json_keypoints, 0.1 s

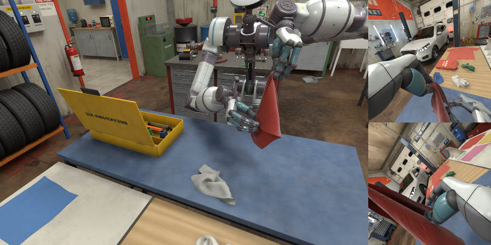R 818 199 225, 31 93 -17, 95 -32 -1, 15, tips 22 39 153, 30 76 154, 6 74 154. L 771 245 410, 41 -12 -91, -74 -63 -25, 0, tips 20 -48 154, 30 -63 155, 6 -60 154. Base. Camera 1564 294 668, -76 -41 -51, -44 89 -7
{"right": {"points": [780.2, 87.3, 246.1, 801.3, 205.0, 225.5, 834.7, 193.7, 225.3], "thumb": [21.5, 39.0, 152.7], "index": [29.7, 75.6, 154.4], "middle": [5.8, 73.8, 154.5]}, "left": {"points": [722.3, 259.9, 518.6, 763.7, 239.0, 407.4, 778.4, 251.5, 412.4], "thumb": [19.7, -47.9, 154.1], "index": [30.4, -62.6, 154.9], "middle": [6.0, -59.9, 154.4]}, "base": [0.0, 0.0, 0.000]}

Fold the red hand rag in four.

{"right": {"points": [780.3, 87.3, 246.2, 804.3, 203.9, 225.5, 831.8, 194.6, 225.3], "thumb": [21.5, 42.0, 152.7], "index": [29.7, 71.6, 154.3], "middle": [5.8, 68.9, 154.5]}, "left": {"points": [722.2, 260.0, 518.6, 763.6, 239.0, 407.5, 778.4, 251.6, 412.4], "thumb": [22.8, -69.4, 146.8], "index": [29.1, -48.7, 149.6], "middle": [6.8, -54.4, 151.4]}}
